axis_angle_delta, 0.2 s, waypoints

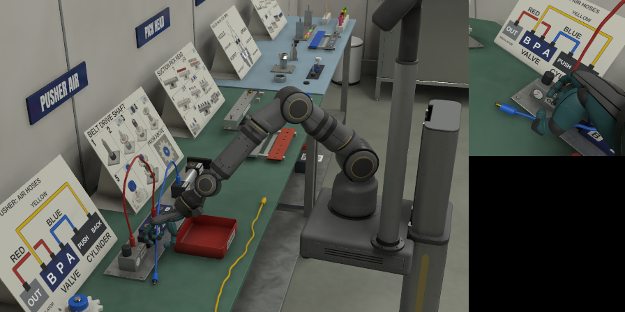R 522 361 68, 4 40 -91, 96 22 14, 15, tips 14 20 90, 14 59 92, 5 37 62. Camera -167 1662 1058, 30 -84 -44, -94 -33 -2

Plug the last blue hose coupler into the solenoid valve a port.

position: -0.4 2.8 -3.2; rotation: -0.60 0.08 0.80 9.4; thumb: 0.0 0.0 0.0; index: 0.0 0.1 0.0; middle: 0.0 0.0 -0.1
